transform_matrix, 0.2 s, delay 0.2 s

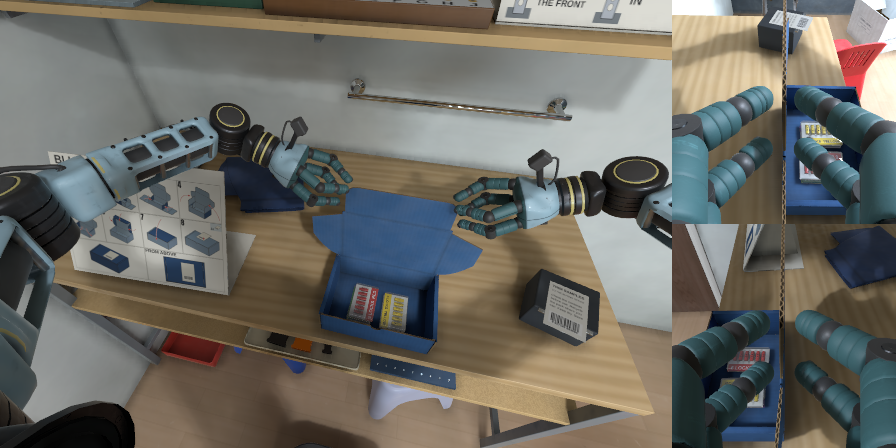R 541 -116 1112, -1 91 -42, 100 0 -1, 14, tips 19 -16 131, 19 15 131, -19 15 131, -19 -15 131. L 540 112 1114, -1 -90 -43, -100 0 2, 12, tips 19 14 131, 19 -14 131, -19 -15 131, -19 15 131. Base. Camera 130 18 1497, 64 16 -75, 24 -97 0
right matrix: 0.011 1.000 -0.010 0.541 0.423 0.004 0.906 -0.116 0.906 -0.014 -0.423 1.112; gripper: 0.014; thumb: 0.019 -0.016 0.131; index: 0.019 0.015 0.131; middle: -0.019 0.015 0.131; ring: -0.019 -0.015 0.131
left matrix: 0.015 -1.000 -0.010 0.540 -0.426 0.003 -0.905 0.112 0.904 0.018 -0.426 1.114; gripper: 0.012; thumb: 0.019 0.014 0.131; index: 0.019 -0.014 0.131; middle: -0.019 -0.015 0.131; ring: -0.019 0.015 0.131
base: 0.000 0.000 0.000

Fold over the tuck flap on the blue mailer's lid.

right matrix: -0.152 0.986 0.073 0.533 0.425 -0.002 0.905 -0.084 0.892 0.169 -0.418 1.096; gripper: 0.006; thumb: 0.019 -0.013 0.130; index: 0.019 0.009 0.130; middle: -0.019 0.009 0.130; ring: -0.019 -0.010 0.130
left matrix: -0.146 -0.987 0.064 0.534 -0.425 0.005 -0.905 0.079 0.893 -0.160 -0.421 1.098; gripper: 0.003; thumb: 0.019 0.010 0.130; index: 0.019 -0.008 0.130; middle: -0.019 -0.011 0.130; ring: -0.019 0.010 0.130
